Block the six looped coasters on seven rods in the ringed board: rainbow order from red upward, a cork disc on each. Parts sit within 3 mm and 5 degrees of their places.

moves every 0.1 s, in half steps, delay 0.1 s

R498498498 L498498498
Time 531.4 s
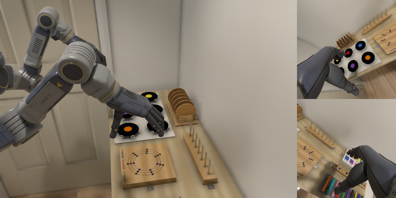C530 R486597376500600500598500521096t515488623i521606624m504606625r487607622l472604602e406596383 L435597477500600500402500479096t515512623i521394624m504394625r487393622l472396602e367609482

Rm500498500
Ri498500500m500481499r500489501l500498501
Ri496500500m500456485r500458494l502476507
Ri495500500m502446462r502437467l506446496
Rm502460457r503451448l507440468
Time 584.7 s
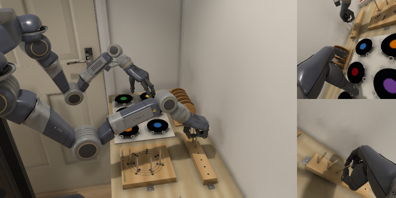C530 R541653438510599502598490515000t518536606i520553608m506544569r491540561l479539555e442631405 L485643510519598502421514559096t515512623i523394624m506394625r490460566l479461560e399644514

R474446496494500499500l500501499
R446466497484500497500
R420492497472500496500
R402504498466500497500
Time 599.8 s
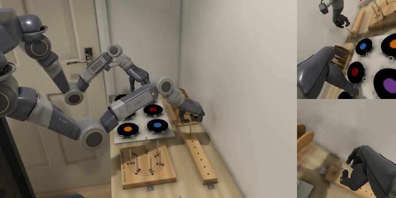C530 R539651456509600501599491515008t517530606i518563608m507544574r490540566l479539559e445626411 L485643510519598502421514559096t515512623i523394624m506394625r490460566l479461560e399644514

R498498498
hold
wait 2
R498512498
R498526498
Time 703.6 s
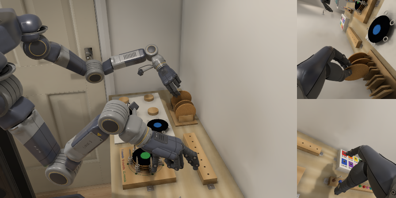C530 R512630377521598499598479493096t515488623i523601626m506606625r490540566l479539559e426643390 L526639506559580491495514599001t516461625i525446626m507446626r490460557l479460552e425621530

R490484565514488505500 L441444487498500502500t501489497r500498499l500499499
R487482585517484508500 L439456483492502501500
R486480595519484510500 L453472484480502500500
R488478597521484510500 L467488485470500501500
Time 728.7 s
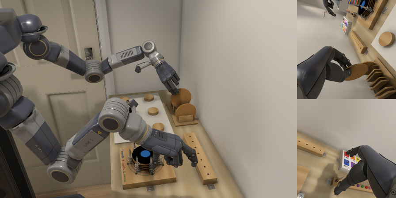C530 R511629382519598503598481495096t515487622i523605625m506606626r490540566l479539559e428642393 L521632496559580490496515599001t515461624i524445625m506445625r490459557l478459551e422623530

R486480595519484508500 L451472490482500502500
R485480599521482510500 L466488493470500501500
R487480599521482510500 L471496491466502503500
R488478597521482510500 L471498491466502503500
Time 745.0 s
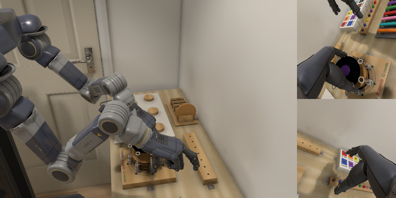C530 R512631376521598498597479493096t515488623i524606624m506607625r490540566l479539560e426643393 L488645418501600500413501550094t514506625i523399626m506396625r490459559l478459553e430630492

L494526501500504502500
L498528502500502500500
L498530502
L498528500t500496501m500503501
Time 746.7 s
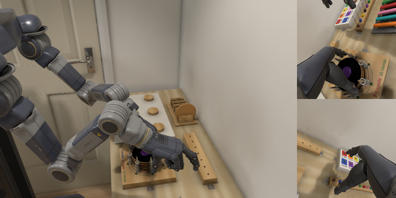C530 R512631376521598498597479493096t515488623i524606624m506607625r490540566l479539560e426643393 L489654417500600500415500552096t515512623i524395625m506393625r490461564l478461558e427632492

L498458500l500500501
L498460502t500497501i500504501m500504500
L498462504t500495501i500501500m500501500
L500464504t500492502i500501500m500502500r500500497l501499498
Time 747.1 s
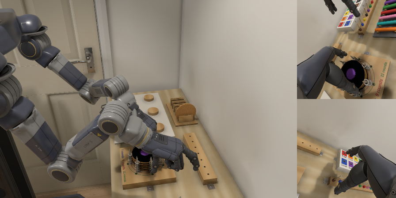C530 R512631376521598498597479493096t515488623i524606624m506607625r490540566l479539560e426643393 L489645417500600500415500552096t515510624i523400626m506396625r490460566l478461559e430629491

L503468512t500498500m500501500r500500501l501500500e515482507
L508470523500502498500t500496501m500503500r500500499l501500500e513486513
L510480527503508494500t500500499m500503500r500500501l500500502
L508492527503516490500t500497499i501501498m500505500l500500501
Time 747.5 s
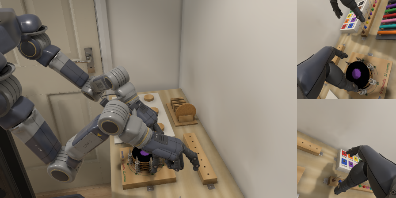C530 R512631376521598498597479493096t515488623i524606624m506607625r490540566l479539560e426643393 L490639421501600500416501554088t515504625i523404627m506399625r490460565l479461559e433626493

L511496537503518486500t500498499i501503498m500505500r500500501
L516498546505518486500t500496500i500505498m500505500
L518500550505518488500t500496500i500502499m500505500
L518500550503518488500t500494500i500504500m500505500
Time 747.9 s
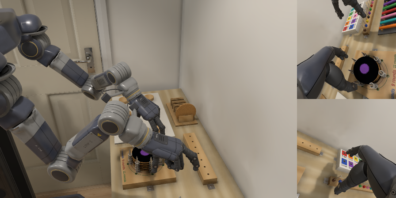C530 R512631376521598498597479493096t515488623i524606624m506607625r490540566l479539560e426643393 L494638429511599503424506565079t515500624i524408625m506405625r490460566l479461560e430629500

L518498550503518488500m500505500
L518498552505518486500t500495500i500506500m500505500
L518498552503518486500i500504500m500505500
L518498550503518488500t500497500i500502500m500501500
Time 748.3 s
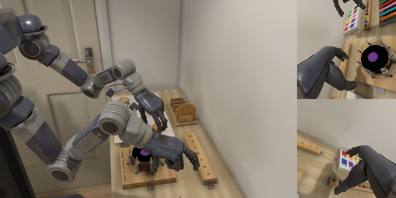C530 R512631376521598498597479493096t515488623i524606624m506607625r490540566l479539560e426643393 L499638440521598504435511575067t515494624i524413625m506411625r490460566l479461560e426631507

L520498550505516488500t500493500i500503500m500503500r500500498l500499498
L520500550505516486500t500495500i500505500m500505500r500499500l501500500
L518500550503518488500t500496500i500505500r500500501l500500501
L518498550503518488500t500496500i500505500m500505500r500500501l500500501
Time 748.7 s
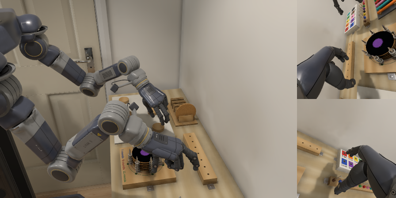C530 R512631376521598498597479493096t515488623i524606624m506607625r490540566l479539560e426643393 L504638451530595503446514583057t515488624i524418625m506416625r490459565l479461559e424631513

L518498552505518486500i500504500m500505500e491496529
L518498552505518486500t500496500i500505500m500505500e493494530
L520498550503518488500t500496500i500504500m500505500
L520500550503518488500t500496500i500505500m500505500
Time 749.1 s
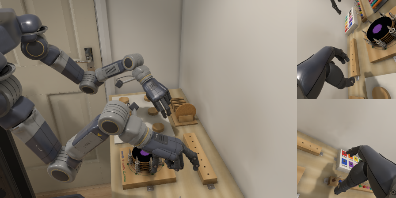C530 R512631376521598498597479493096t515488623i524606624m506607625r490540566l479539560e426643393 L509637462540592501460516590047t515484624i524423625m506422625r490460566l478461560e422631519

L518500550503518486500t500496500i500504500m500505500
L518498550505518486500t500496500i500505500m500505500
L518498550505518488500t500496500m500505500
L518498550503518488500t500496500i500505500m500505500
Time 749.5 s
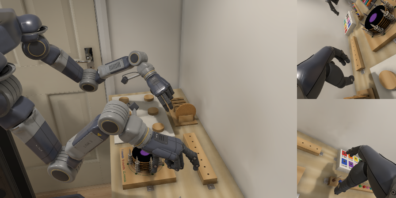C530 R512631376521598498597479493096t515488623i524606624m506607625r490540566l479539560e426643393 L514637473548588498474516595036t515479624i524429625m506428625r490460566l478461560e421629523

L518500546503518486500t500496500m500504500
L516502542505518486500t499496500i500505500m500505500
L513502533505516488500t499496500
L514506527503514490500t500496500i500504500m500504500
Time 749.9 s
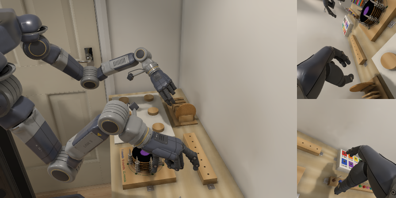C530 R512631376521598498597479493096t515488623i524606624m506607625r490540566l479539560e426643393 L518638483556583493489515598025t515475624i524434625m506434625r490460566l478461560e421627526

L522518528503510494500t500495500i500502500
L530528529t500496499i500502499m500503499r500500499l500500499
L529530519t500497500i500501500m500501500r500501500l501500500
L521528508t500498499i500501500m500502499r500500499
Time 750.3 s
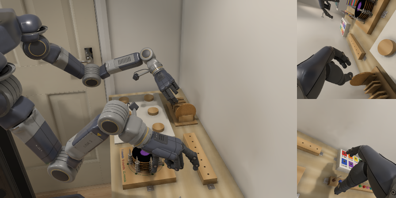C530 R512631376521598498597479493096t515488623i524606624m506607625r490540566l479539560e426643393 L524642489558581491496514599017t515469624i523438625m506438625r490460566l478461559e424625526

L510516503t500496499i500502500m500502499r500500498l500500498
Lt500499500i500499500m500501500r500499500l500501500
Lt500496500i500501500m500501500r500500499l500500499
Lm500501500r500500497l500499498
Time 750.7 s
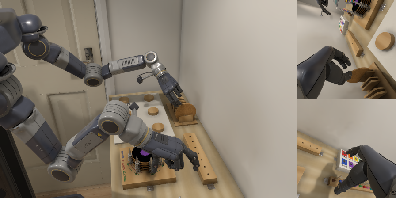C530 R512631376521598498597479493096t515488623i524606624m506607625r490540566l479539560e426643393 L526646489558581491496514599013t515467624i524438625m506439625r490460565l479461559e425625525

Lt500502501i500500501m500499501r500500501l500500501
Ll500500502
L498498498i500499500r500500502l500500502
L498498496r500500501
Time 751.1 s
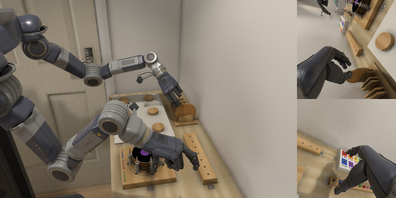C530 R512631376521598498597479493096t515488623i524606624m506607625r490540566l479539560e426643393 L526646489558581491495514599014t515467625i524438626m506439626r490460565l478461559e425625525

hold
hold
hold
L506510503
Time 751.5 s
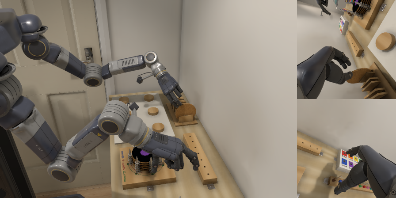C530 R512631376521598498597479493096t515488623i524606624m506607625r490540566l479539560e426643393 L526646489558581491495514599015t515468625i524438625m506439626r490460566l478461560e425625525

L514522505498498498500
L516526505
L514524503500500500500t500495500i500504500m500505500
L508512503t500494500i500505500
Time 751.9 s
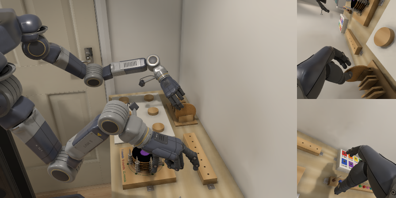C530 R512631376521598498597479493096t515488623i524606624m506607625r490540566l479539560e426643393 L530651490559581491495515599013t515467625i524439625m506440626r490460566l478461560e427624523

L502504500t500494500i500505500m500506500
Lt500494500i500505500m500506500
Lt500494500i500505500m500506500
Lt500500499i500506500m500501499
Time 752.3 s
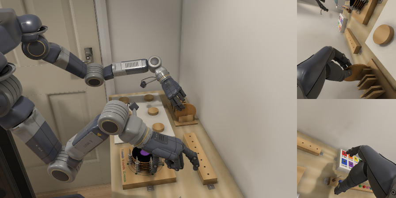C530 R512631376521598498597479493096t515488623i524606624m506607625r490540566l479539560e426643393 L531651490559581491495515599002t515462626i524445626m506445627r490460566l478461560e427624523

Lt500493498i500502499m500503498
Lt501488496i499503498m500505497r500500498l501500498
Lt501486496r500500497
Lt501488496i499504498m500506497r500500497l501500497
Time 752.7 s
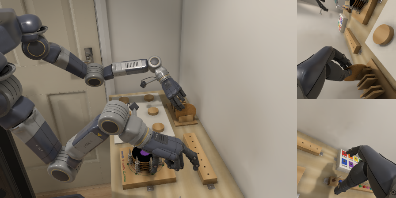C530 R512631376521598498597479493096t515488623i524606624m506607625r490540566l479539560e426643393 L531652490558581491495515599001t515461625i524445626m506445626r490460564l479461558e427624523

Lr500500497
Lr500500497l501500498
Lr500500497l500500498
L498496500
L498480500r500500497l500500498
L496460500
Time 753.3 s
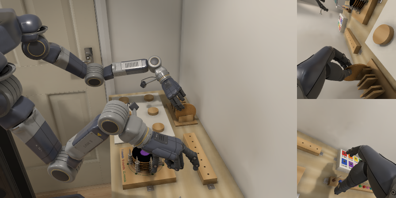C530 R512631376521598498597479493096t515488623i524606624m506607625r490540566l479539560e426643393 L531651490558581491495515599001t515461625i524445625m507445626r490460560l479461555e427623523

L494444499r500499498l500499498e507482515
R496498504 L488436499
R494496520504496502500 L468434495
R493490540508492505500 L450434494r499499499l500499499
